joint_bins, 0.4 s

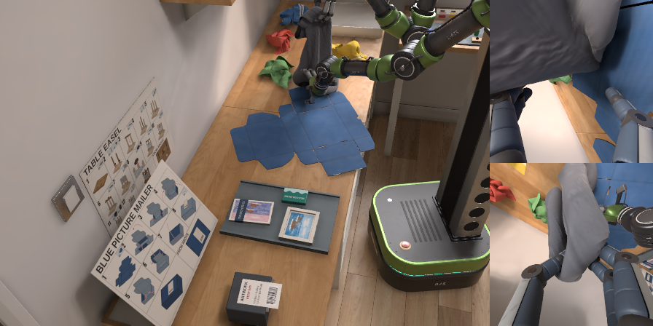R joints 5 4 139 -39 -97 -128, 485 -331 378, 40 -9 -91, -28 94 -21, 4, tips 0 -2 143, 12 22 145, -12 15 148. L joints -44 32 40 2 -52 -35, 533 -299 74, 28 -80 -53, 1 56 -83, 114, tips 0 63 146, 12 -68 146, -12 -68 146. Torso joints 727. Base. Camera 736 1313 1221, 4 -72 -70, -99 3 -10

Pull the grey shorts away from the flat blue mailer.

128 133 130 127 123 124 0 128 128 128 128 127 128 128 127 128 128 128 128 128 128 128 255 128 128 128 128 128 128 128 128 128 128 128 128 128
